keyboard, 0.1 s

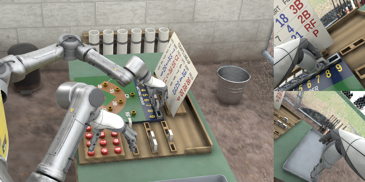R -37 849 923, 0 100 0, 98 0 18, 104, tips 9 -10 133, 25 112 135, 7 113 135, -11 113 131. L 153 1122 1511, 3 100 -1, -98 2 -18, 8, tips 16 -37 135, 26 -61 136, 7 -61 135, -11 -47 60. Base. Camera 2039, 3 57 82, 100 -5 0

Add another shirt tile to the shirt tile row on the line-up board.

-
